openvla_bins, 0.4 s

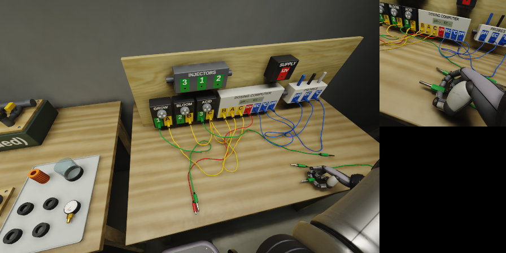R 480 212 606, -61 55 57, -5 -74 67, 3, tips 14 27 91, 17 48 92, 5 37 54, -8 34 49. Base. Head -12 48. Camera 603, 0 -67 -74

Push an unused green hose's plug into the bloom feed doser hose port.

128 120 119 128 128 128 0 129 136 122 130 121 121 128 129 127 128 129 126 128 128 128 128 128
